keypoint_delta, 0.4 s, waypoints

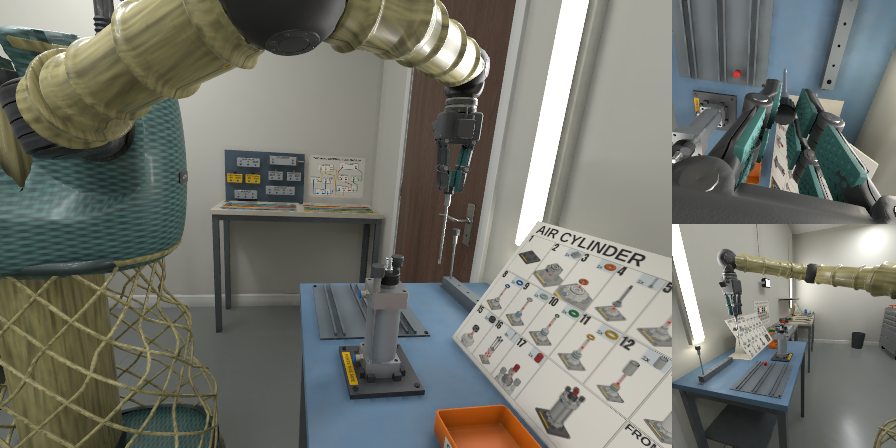R 255 49 680, 0 100 0, 100 0 -2, 17. Base. Camera 376, 1 22 97, 100 -6 0

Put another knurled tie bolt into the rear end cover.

R437429392504500502488500493 B500500500
